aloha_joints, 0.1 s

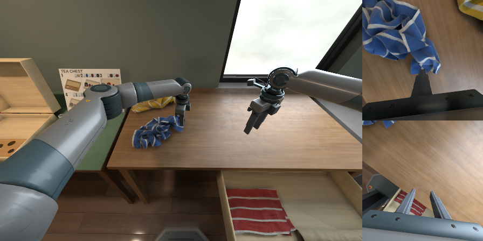R joints 89 58 -88 114 90 -91 27, 546 -322 970, 0 0 -100, 49 -87 0, 50. L joints 82 7 -97 63 86 -79 -44, 706 -5 833, 0 0 -100, 98 -20 0, 0. Torso joints 707. Base. Head 0 45. Camera 138 -2 1434, 70 0 -71, 0 -100 0
[1.430, 0.115, -1.689, 1.103, 1.497, -1.387, -0.771, 0.00, 1.560, 1.006, -1.530, 1.993, 1.574, -1.597, 0.475, 0.39, 0.707, 0.000, 0.000, 0.000, 0.001, 0.787]

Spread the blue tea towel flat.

[1.431, 0.116, -1.689, 1.106, 1.498, -1.389, -0.795, 0.31, 1.560, 1.006, -1.530, 1.993, 1.573, -1.597, 0.475, 0.39, 0.707, 0.000, 0.000, 0.000, 0.001, 0.784]
